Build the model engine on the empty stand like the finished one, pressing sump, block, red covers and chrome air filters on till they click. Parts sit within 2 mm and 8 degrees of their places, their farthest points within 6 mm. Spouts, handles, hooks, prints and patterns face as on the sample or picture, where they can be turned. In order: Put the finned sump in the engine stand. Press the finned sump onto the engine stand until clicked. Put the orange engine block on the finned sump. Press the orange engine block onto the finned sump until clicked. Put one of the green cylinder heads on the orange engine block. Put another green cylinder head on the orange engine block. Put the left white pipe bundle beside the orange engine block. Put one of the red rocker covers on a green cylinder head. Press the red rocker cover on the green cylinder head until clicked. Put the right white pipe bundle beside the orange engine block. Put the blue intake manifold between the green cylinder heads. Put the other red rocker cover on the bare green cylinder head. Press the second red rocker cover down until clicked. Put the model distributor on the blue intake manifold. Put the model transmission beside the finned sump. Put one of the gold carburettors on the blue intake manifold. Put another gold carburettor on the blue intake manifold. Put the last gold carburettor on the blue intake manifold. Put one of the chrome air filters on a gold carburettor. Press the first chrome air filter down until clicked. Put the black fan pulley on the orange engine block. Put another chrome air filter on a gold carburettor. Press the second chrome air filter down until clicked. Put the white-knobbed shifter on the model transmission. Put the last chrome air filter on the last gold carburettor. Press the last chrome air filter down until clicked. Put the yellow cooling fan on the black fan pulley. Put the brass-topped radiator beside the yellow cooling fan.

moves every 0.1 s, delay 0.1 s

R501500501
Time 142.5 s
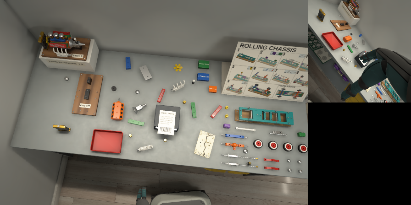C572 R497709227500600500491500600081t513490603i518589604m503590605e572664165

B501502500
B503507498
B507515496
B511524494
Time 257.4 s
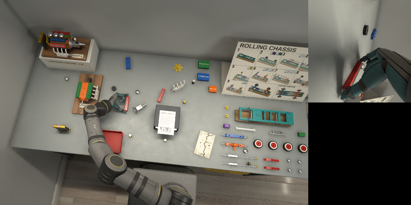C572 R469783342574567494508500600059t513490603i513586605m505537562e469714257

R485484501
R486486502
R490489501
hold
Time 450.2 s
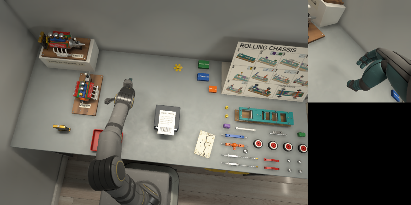C572 R478754347497600503512497599044t513511604i518567605m504568605e474668252

R568500469499517499500
R567500469499517499500
R567500469499518499500e509494489
R567500469499518500500e509495491
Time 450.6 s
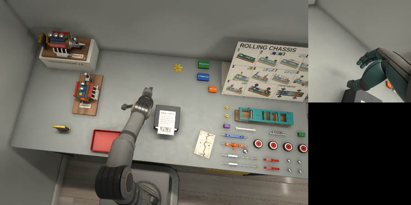C572 R497754338497600503528498596044t513511604i518567605m504568605e480664247

R567500469499518500500
R567500469499518500500
R567500469499518499500
R567500469499517499500
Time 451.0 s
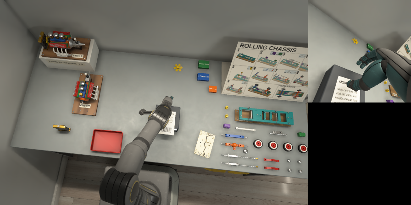C572 R521754327498600503549499587044t513511604i518567605m504568605e484662244

R567500468499517499500
R567500468499517500500
R568500469499518500500
R567500469499518500500
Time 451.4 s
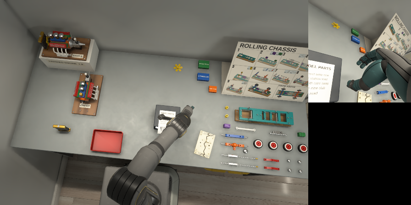C572 R543754316498600502565499576044t513511604i518567605m504568605e489661244

R567500469499518499500
R567500469499518499500
R568500469499518499500
R568500468499518500500
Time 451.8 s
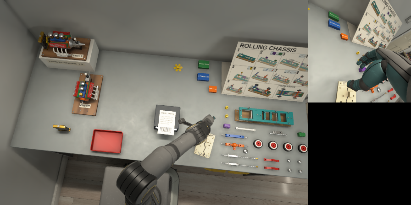C572 R564754306499600502578500562044t513511604i518567605m504568605e495662248

R568501468499518500500
R568501468500518500500
R568500468500517499500
R567500468500517499500e532520526
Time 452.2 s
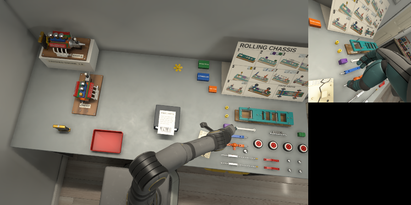C572 R586754296499600501589500545044t513511604i518567605m504568605e503665255

R565502469499517499500
R561506471499517499500
R551517476499516499500
R539531482500515499500
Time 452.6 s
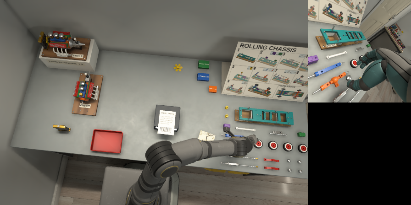C572 R607755287499600500596500528044t513511604i518567605m504568605e514673264

R523545489500513500500
R511553495500510500500
R503547498500507499500
R500535500500504499500
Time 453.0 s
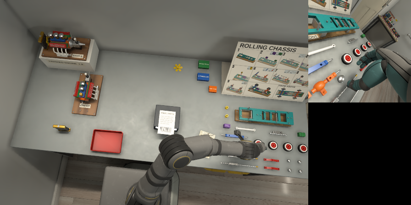C572 R617767282499600500599501513044t513511604i518567605m504568605e523682270

R500520500
R500509500500501500500
hold
hold
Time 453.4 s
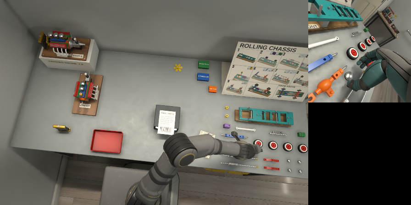C572 R617776282500600500600500509044t513511604i518567605m504568605e527685271

hold
hold
R499509500t500503500i500497500m500497500
R499517500t500506500i500495500m500495500
R499521500m500495500
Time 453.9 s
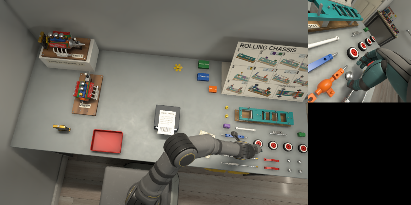C572 R617776282500600500600500509044t513511604i518567605m504568605e527686271

R500518500t500505500i500495500m500495500
Rt500504500i500496500m500495500
Rt500504500i500496500m500495500
Rt500504500i500496500m500495500
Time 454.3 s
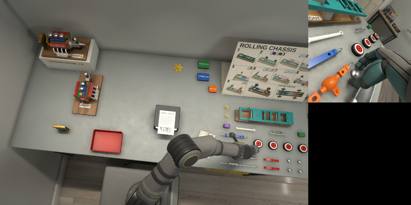C572 R617783282500600500600500509030t513518604i517560605m504561605e530688271

Rt500504500i500496500m500495500
Rt500504500i500496500m500495500
Rt500504500i500496500m500495500
Rt500504500i500496500m500495500
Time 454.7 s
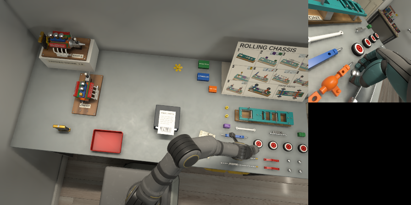C572 R617783282500600500600500509022t513522604i517556605m504555605e530688270

Rt500504500i500496500m500495500
Rt500501500i500499500m500499500
Rt500505499i500498500m500499499
Rt501510497i500496498m500498498
Rt501512496i500494498m500496498
